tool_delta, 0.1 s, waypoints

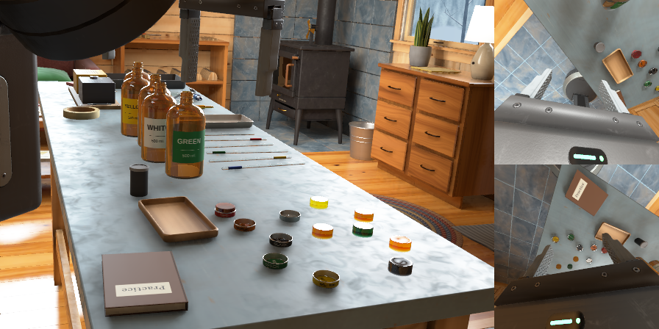R -20 91 685, -3 100 1, -86 -3 51, 92. L -262 97 990, 1 100 1, 88 0 -48, 89. Camera 347, 2 27 96, 100 -6 0

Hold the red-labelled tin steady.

R478508517488504516491 L505526513500499501490
